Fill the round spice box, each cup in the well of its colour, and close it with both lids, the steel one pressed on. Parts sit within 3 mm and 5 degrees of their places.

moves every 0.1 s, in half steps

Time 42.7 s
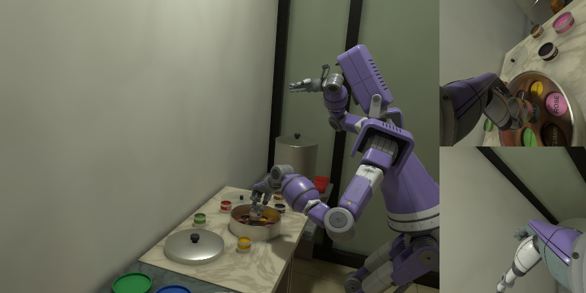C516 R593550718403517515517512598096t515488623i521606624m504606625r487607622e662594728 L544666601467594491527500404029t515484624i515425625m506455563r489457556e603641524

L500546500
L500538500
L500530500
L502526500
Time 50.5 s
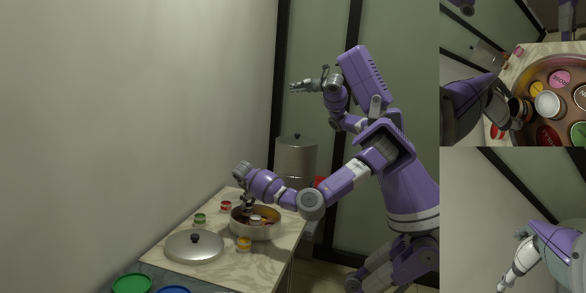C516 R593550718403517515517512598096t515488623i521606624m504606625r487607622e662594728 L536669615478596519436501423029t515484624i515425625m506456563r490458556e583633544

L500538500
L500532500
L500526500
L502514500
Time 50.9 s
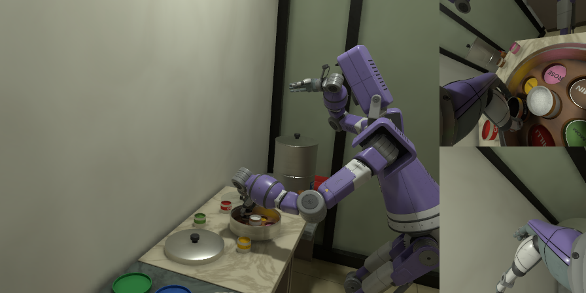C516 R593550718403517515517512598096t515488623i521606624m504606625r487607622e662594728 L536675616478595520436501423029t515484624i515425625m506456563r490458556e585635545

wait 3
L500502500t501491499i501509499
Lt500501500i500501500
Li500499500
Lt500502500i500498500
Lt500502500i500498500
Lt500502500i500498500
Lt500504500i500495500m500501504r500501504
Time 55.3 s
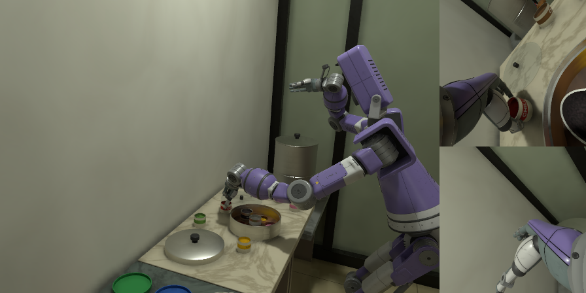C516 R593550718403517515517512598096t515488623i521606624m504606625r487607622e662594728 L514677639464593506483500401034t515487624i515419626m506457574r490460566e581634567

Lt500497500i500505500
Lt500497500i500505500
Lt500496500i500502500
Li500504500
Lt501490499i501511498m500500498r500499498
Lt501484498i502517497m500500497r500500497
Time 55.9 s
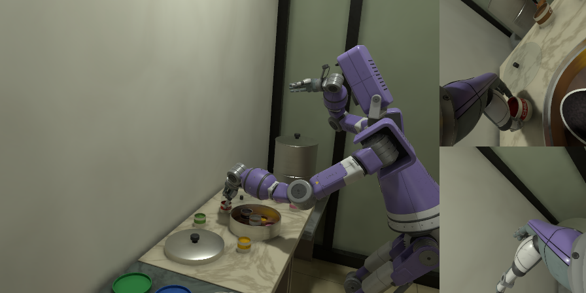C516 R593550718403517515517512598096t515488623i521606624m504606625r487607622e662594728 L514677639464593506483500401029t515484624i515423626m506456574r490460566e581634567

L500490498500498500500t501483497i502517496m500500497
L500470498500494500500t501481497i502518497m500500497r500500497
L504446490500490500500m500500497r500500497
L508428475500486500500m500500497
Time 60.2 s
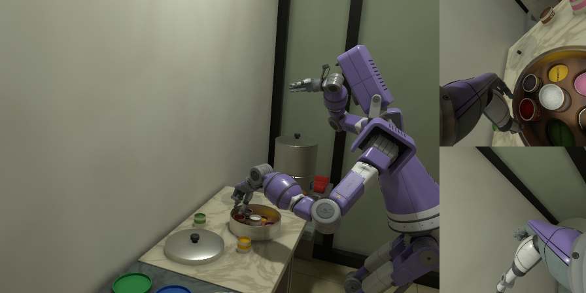C516 R593550718403517515517512598096t515488623i521606624m504606625r487607622e662594728 L523664602465593491522499403036t515489624i515418626m506456574r490460566e592636531

L409482510500472500500
L399498511500470502500
L397506510500470502500
L399512511499472504500
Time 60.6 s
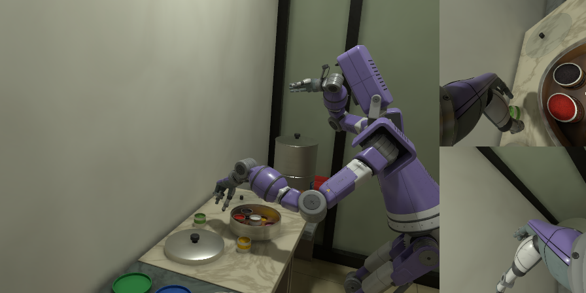C516 R593550718403517515517512598096t515488623i521606624m504606625r487607622e661594728 L504662604468593484542499409036t515489624i515418626m506456574r490460566e583633544

L407516510499472504500
L422518508499476504500
L440518507499482504500
L465514505500488502500
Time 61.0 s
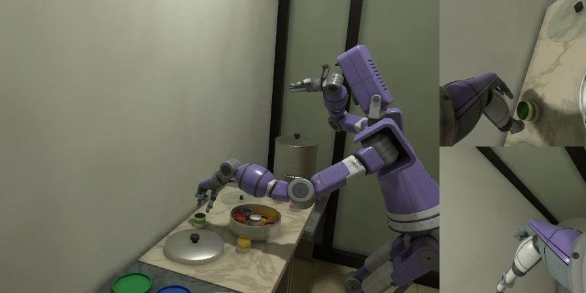C516 R593550718403517515517512598096t515488623i521606624m504606625r487607622e661594728 L487665605469593479556500417036t515489624i515418626m506456574r490460566e577628558

L486508500
L498502498500500502500
hold
hold
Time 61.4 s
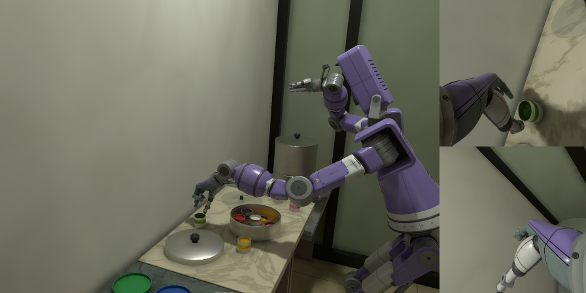C516 R593550718403517515517512598096t515488623i521606624m504606625r487607622e661594728 L486666605469593478558500418036t515489624i515418626m506456574r490460566e577627560

L498516500t500503500i500497500
L498532500
L498540500
L500536500t500501500
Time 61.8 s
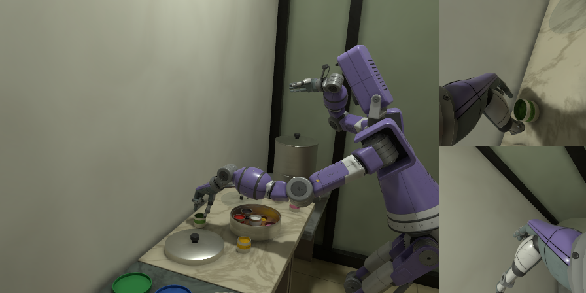C516 R593550718403517515517512598096t515488623i521606624m504606625r487607622e662594728 L485671605469593478558500419040t515491624i515416626m506456574r490460566e577629561

L500532500
L500526500
L500514500
hold
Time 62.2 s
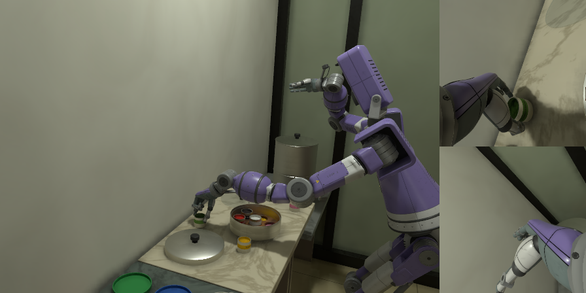C516 R593550718403517515517512598096t515488623i521606624m504606625r487607622e662594728 L485677605469593478558500418041t515491624i515415626m506456574r490460566e578630562

L500500500
hold
Lt500498500i500502500
Lt500495500i500505500
hold
Lt500496500i500505500
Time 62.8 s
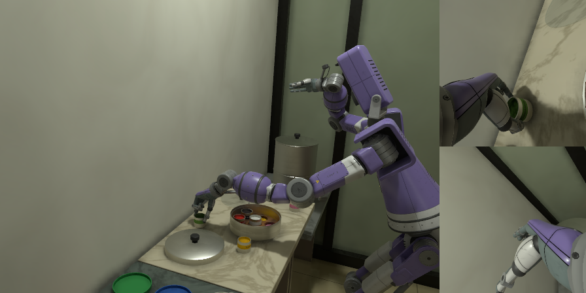C516 R593550718403517515517512598096t515488623i521606624m504606625r487607622e662594728 L485677605469593478558500418034t515487624i515420626m506456574r490460566e578630562

Lt500497500i500505500
Lt500497500i500505500
Lt500496500i500505500
Lt500499500i500501500
Lt501493499i501507499m500500499r500500499
Lt501486498i501514497m500500497r500500497
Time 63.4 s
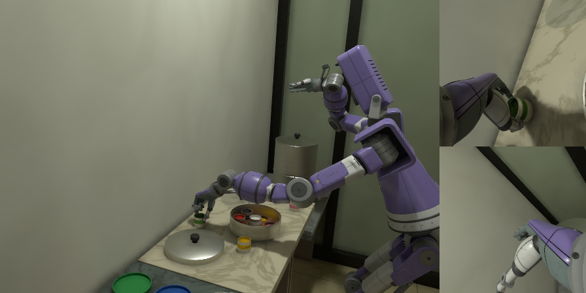C516 R593550718403517515517512598096t515488623i521606624m504606625r487607622e662594728 L485677605469593478558500418030t515485625i515424626m506456574r490460566e578630562

L502498500500498500500t501483497i502517496
L509482497500494500500m500500497r500500497
L519464493500490500500t501482497i502518497m500500497r500500497
L539450486500484500500m500500497
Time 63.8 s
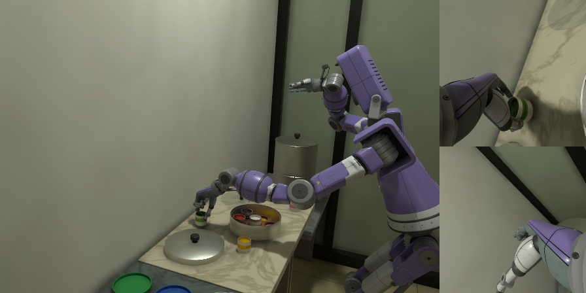C516 R593550718403517515517512598096t515488623i521606624m504606625r487607622e662594728 L487673604470593477561500421028t515484624i516425625m506456570r490460562e579631559

L558446479500478500500m500500497r500500497
L571444473500474500500m500500497r500500497
L582444470500470500500
L586448471500470498500m500500497r500499497
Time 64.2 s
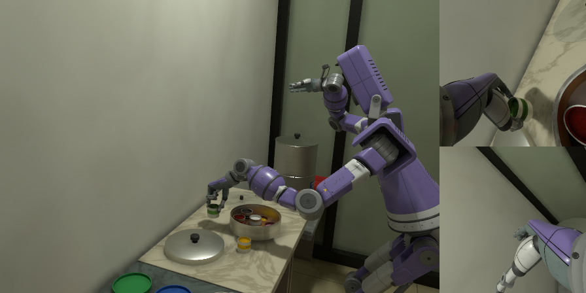C516 R593550718403517515517512598096t515488623i521606624m504606625r487607622e662594728 L502662599474592472574501433028t515484624i515426626m506456567r490460559e584636548

L588452469498470498500
L590460468498470498500
L592468468498470498500m500499498r500499499
L592484468500472498500
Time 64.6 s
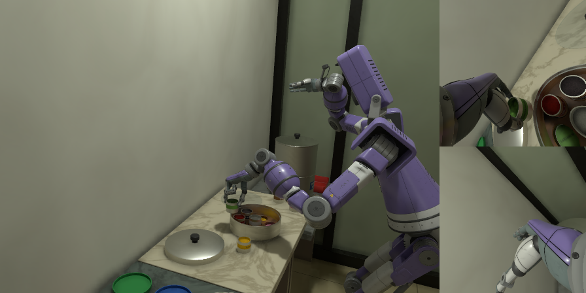C516 R593550718403517515517512598096t515488623i521606624m504606625r487607622e662594728 L520653593481593467587501450028t515484624i515426626m506456564r490458557e590640541

L586504469500474498500
L562528477498476498500
L532540487498480498500
L515534496
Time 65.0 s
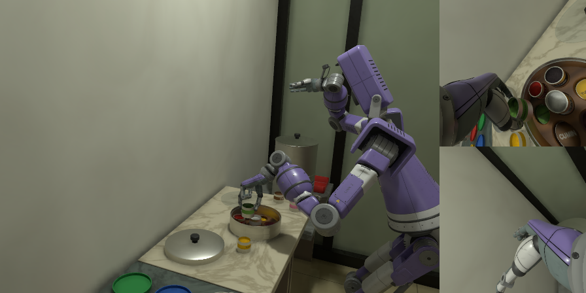C516 R593550718403517515517512598096t515488623i521606624m504606625r487607622e662594728 L534657588487593465594500465029t515484624i515426626m506455563r490458556e596644537

hold
hold
hold
L498518500
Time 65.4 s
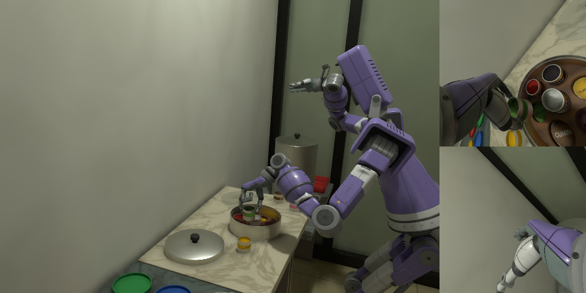C516 R593550718403517515517512598096t515488623i521606624m504606625r487607622e662594728 L534659588487593464594500466029t515484624i515426626m506455563r490458556e597645537

L498536500500500502500
L500548500
L500550500
L500548500
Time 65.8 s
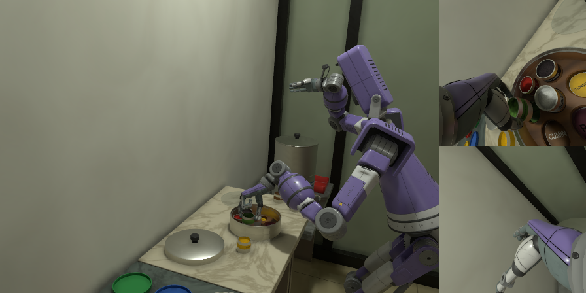C516 R593550718403517515517512598096t515488623i521606624m504606625r487607622e662594728 L534668588487592464594500466029t515484624i515426626m506455563r490458556e601647536

L498538500
L500532500
L500526500
L500516500
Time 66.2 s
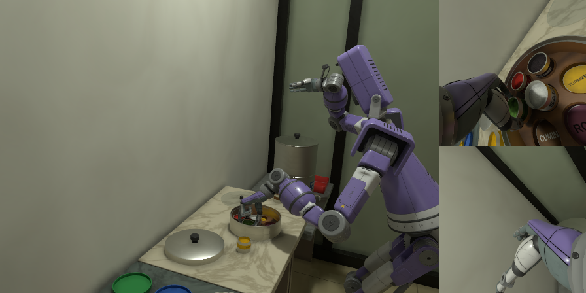C516 R593550718403517515517512598096t515488623i521606624m504606625r487607622e662594728 L534675588487592464594501466029t515484624i515426626m506455563r490458556e603649536

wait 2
Lt500491499i501509499
Lt501500500i500501500
Lt500501500i500499500
Lt500502500i500499500
Lt500502500i500498500
Lt500502500i500498500
Lt500504500i500494500m500501504r500501504
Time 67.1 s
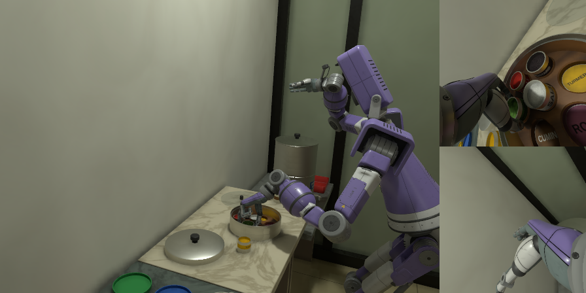C516 R593550718403517515517512598096t515488623i521606624m504606625r487607622e662594728 L534676588487592464594501466034t515487624i515423626m506455563r490458556e604649536

Lt500502500m500501507r500501505
Lt501500500i500497500m500502508r500501505
Lt500499500m500500506r500501506
L500486500m500500504
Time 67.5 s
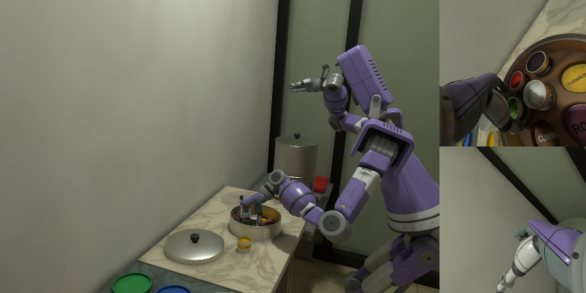C516 R593550718403517515517512598096t515488623i521606624m504606625r487607622e662594728 L534675588487592464594501466036t515489624i515418626m506457571r490459562e604649536

L500464500m500499503
L498444488500506500500r500500502
L495438469502518498500
L491450444503528496500
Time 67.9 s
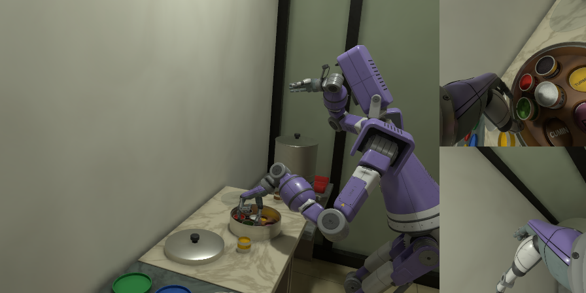C516 R593550718403517515517512598096t515488623i521606624m504606625r487607622e662594728 L534667586486593465593501464037t515489624i515418626m506456574r490460566e601646532

L488472421505532497500e521446402
L488494411505532497500
L486504407505534497500
L487516417503532496500
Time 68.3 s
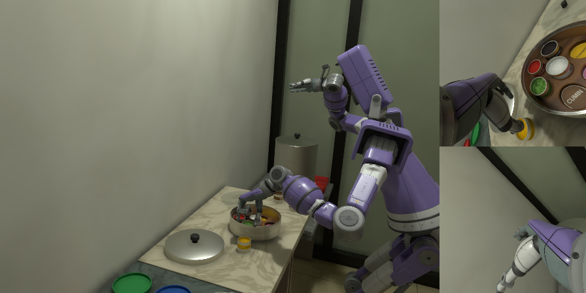C516 R593550718403517515517512598096t515488623i521606624m504606625r487607622e662594728 L531663568480594472580500441037t515489624i515418626m506456574r490460566e608634512

L488522433502526498500
L491520456502518498500
hold
L499502496
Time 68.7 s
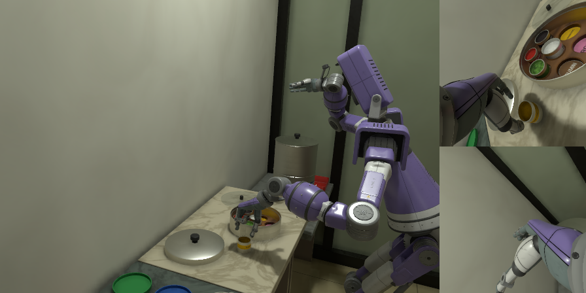C516 R593550718403517515517512598096t515488623i521606624m504606625r487607622e662594728 L529666558477595477571500430037t515489624i515418626m506456574r490460566e612627504

L500500500500500500500
hold
hold
L502516500t500503500i500497500
L502532500
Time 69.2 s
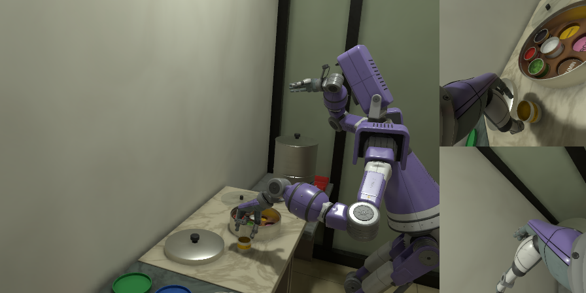C516 R593550718403517515517512598096t515488623i521606624m504606625r487607622e662594728 L529668558477595477571500430038t515490624i515417626m506456574r490460566e613628504

L502538500t500502500
L500538500
L500532500
L500526500
